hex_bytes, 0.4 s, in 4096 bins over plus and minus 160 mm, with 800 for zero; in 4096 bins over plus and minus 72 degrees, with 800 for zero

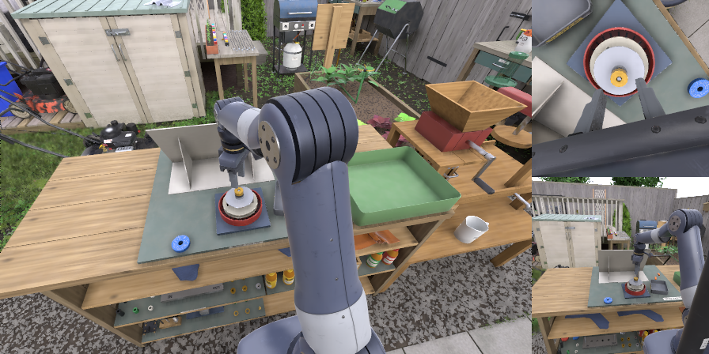R -86 510 515, 0 100 0, -31 0 -95, 42. Base. Camera 690, 0 70 72, 100 0 0

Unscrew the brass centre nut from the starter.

7E67DF89680E7FD8A19D8800800800
